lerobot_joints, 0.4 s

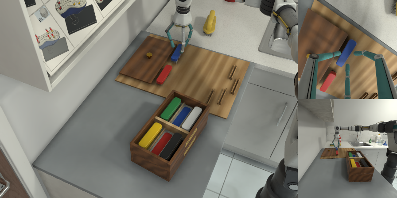R joints 80 73 -80 69 -93 88 2, 525 -559 66, 0 0 -100, -99 11 0, 50, tips 0 -32 200, 27 16 199, -27 16 199. Torso joints 417. Base. Camera 301 682 1087, 20 -64 -74, -96 -29 0
{"j1.pos": 79.6, "j2.pos": 73.1, "j3.pos": -80.2, "j4.pos": 69.2, "j5.pos": -92.9, "j6.pos": 87.8, "j7.pos": 2.5, "grip.pos": 28, "thumb_x.pos": 0.0, "thumb_y.pos": -31.8, "thumb_z.pos": 199.6, "index_x.pos": 26.6, "index_y.pos": 15.6, "index_z.pos": 199.0, "middle_x.pos": -26.7, "middle_y.pos": 16.1, "middle_z.pos": 199.1, "t1.pos": 417.5, "forward.pos": 0.0, "left.pos": 0.0, "turn_left.pos": 0.0}

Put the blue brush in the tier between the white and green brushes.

{"j1.pos": 77.8, "j2.pos": 72.9, "j3.pos": -80.5, "j4.pos": 68.9, "j5.pos": -92.7, "j6.pos": 85.6, "j7.pos": 2.3, "grip.pos": 29, "thumb_x.pos": 0.0, "thumb_y.pos": -32.1, "thumb_z.pos": 198.9, "index_x.pos": 26.2, "index_y.pos": 15.6, "index_z.pos": 198.9, "middle_x.pos": -26.3, "middle_y.pos": 16.0, "middle_z.pos": 199.1, "t1.pos": 417.4, "forward.pos": 0.1, "left.pos": -0.2, "turn_left.pos": 0.0}
